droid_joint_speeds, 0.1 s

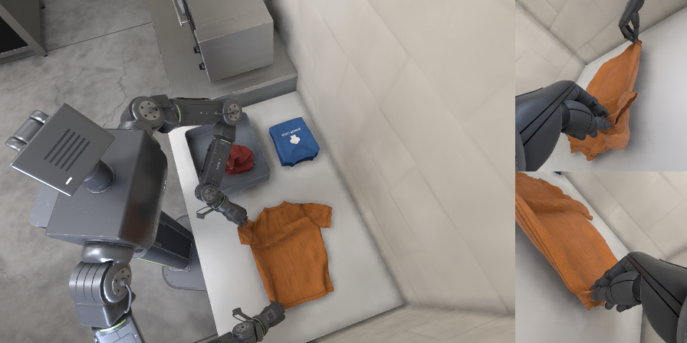R joints 10 52 -45 87 77 -19 -35, 456 -259 55, 14 11 -98, 77 61 18, 0, tips 13 39 105, 19 46 107, 3 40 105, -11 38 103, -23 39 92. L joints 47 36 -115 123 -19 -71 92, 310 28 114, 16 -7 -98, -87 46 -18, 0, tips 12 -39 104, 19 -47 106, 3 -44 106, -10 -39 102, -23 -40 92. Torso joints 900. Base. Camera 448 -218 1208, -7 39 -92, 100 5 -5

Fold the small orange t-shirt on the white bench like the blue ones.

[-0.09, 0.03, -0.03, -0.05, 0.25, 0.12, -0.27, 1.00, 0.000, 0.000, 0.000, 0.000, 0.000, 0.000, 0.000, 0.000, 0.000, 0.000, 0.000, 0.000, 0.000, 0.000, 0.000, -0.19, -0.22, -0.09, -0.26, -0.02, 0.00, 0.04, 1.00, 0.000, 0.000, 0.000, 0.000, 0.000, 0.000, 0.000, 0.000, 0.000, 0.000, 0.000, 0.000, 0.000, 0.000, 0.000, 0.001, 0.000, 0.000, 0.00]
